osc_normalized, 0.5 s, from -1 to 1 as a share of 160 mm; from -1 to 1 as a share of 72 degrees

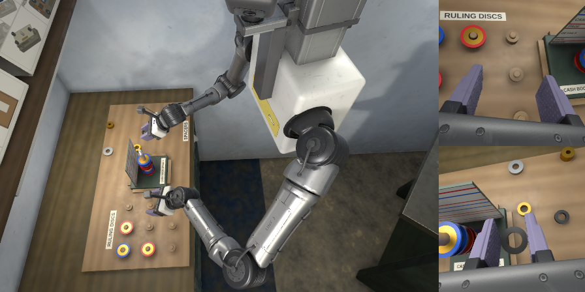R 486 -228 1023, 74 -18 -64, -23 -97 0, 33. L 516 64 979, 69 -35 -64, -45 -89 0, 70. Base. Camera 391 515 2068, -15 -49 -86, -95 30 -1

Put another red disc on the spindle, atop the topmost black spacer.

[0.163, 0.430, 0.375, 0.002, -0.002, 0.159, 0.41, 0.330, 0.607, -0.220, -0.001, 0.001, 0.084, -0.48, 0.000, 0.000, 0.000]
